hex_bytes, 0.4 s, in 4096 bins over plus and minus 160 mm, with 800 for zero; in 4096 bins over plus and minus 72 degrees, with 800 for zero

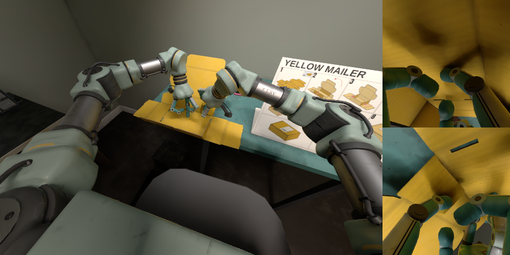R 67 391 474, -22 85 49, -97 -13 -20, 10, tips 0 1 146, 16 9 108, -16 9 108. L -18 426 454, 18 93 -33, 24 29 93, 10, tips 0 -1 145, 17 -9 109, -17 -9 108. Base. Head 17 49. Camera 442, 0 75 66, 100 0 0

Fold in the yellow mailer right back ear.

8927BF5D080D83A800EE3800800800800800800800800800804800800800800800D0B800800800800800800800800800800800800800800
